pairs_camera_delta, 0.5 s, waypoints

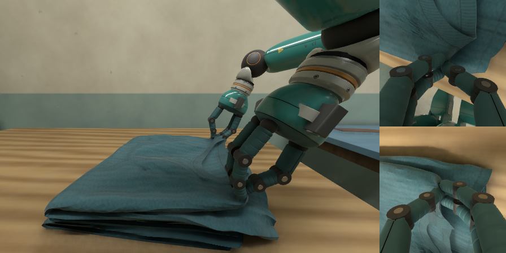R 87 29 419, -42 88 21, 91 40 15, 0, tips 0 -7 146, 12 4 148, -12 4 147. L 78 84 189, -48 85 22, 88 46 15, 0, tips 0 6 146, 12 -5 147, -12 -4 148. Base. Head -22 14. Camera 211, 0 -97 -24

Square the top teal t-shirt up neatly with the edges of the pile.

R: position x=+11 y=-3 z=+0 rotation rx=+0.0 ry=-0.1 rz=+0.5 thumb thumb_x=+0 thumb_y=+18 thumb_z=-9 index index_x=+0 index_y=-16 index_z=-8 middle middle_x=+0 middle_y=-13 middle_z=-6 | L: position x=+10 y=-2 z=+1 thumb thumb_x=+0 thumb_y=-18 thumb_z=-9 index index_x=+0 index_y=+14 index_z=-7 middle middle_x=+0 middle_y=+15 middle_z=-8 | base forward=+0 left=+0 turn_left=+0.0
